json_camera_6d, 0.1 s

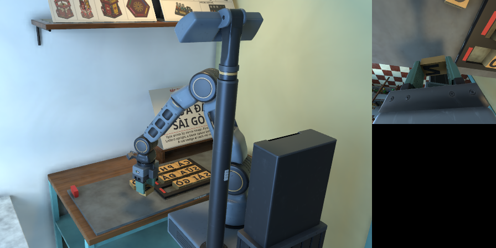R -157 244 1338, -5 93 37, 56 -28 78, 49. Base. Camera 790, 4 -94 -35
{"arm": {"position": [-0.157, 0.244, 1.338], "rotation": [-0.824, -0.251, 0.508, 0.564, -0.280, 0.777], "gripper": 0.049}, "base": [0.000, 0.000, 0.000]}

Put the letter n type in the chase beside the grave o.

{"arm": {"position": [-0.127, 0.235, 1.365], "rotation": [-0.979, -0.127, 0.161, 0.198, -0.371, 0.907], "gripper": 0.040}, "base": [0.000, 0.000, 0.000]}
